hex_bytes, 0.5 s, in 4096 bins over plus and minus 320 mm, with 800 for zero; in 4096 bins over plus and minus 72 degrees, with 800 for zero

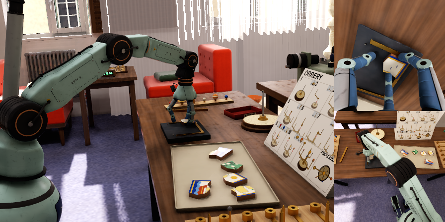R 46 440 1530, -8 100 3, 100 7 5, 58, tips 0 -44 147, 30 15 148, -31 15 149. Base. Camera 1243, -2 25 97, 100 6 0

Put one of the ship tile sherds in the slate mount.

8007FF7FB8008008008B28007FE80084381580A7B881980C800800800
